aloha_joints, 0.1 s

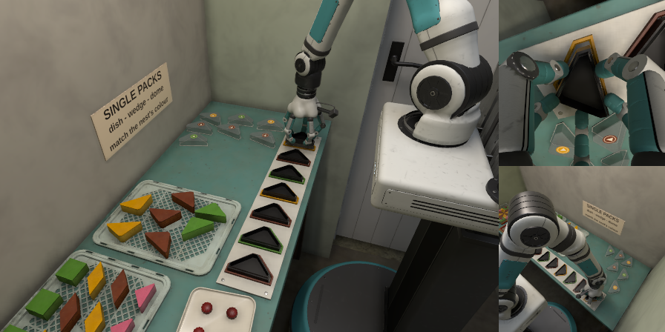R joints 34 29 130 1 21 -53, 382 -212 38, 0 0 -100, 95 32 0, 57, tips 0 -37 146, 35 -11 146, 22 29 146, -22 29 146, -35 -11 147. Torso joints 717. Base. Camera 234 736 662, 26 -74 -62, -94 -33 0
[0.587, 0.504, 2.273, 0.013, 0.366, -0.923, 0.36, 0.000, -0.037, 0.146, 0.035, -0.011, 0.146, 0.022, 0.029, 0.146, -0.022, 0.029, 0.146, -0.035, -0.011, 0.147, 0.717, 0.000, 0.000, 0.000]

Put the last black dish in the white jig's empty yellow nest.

[0.587, 0.528, 2.267, 0.013, 0.347, -0.924, 0.26, 0.000, -0.031, 0.144, 0.027, -0.009, 0.144, 0.015, 0.024, 0.143, -0.016, 0.023, 0.144, -0.025, -0.009, 0.144, 0.717, 0.000, 0.000, 0.000]
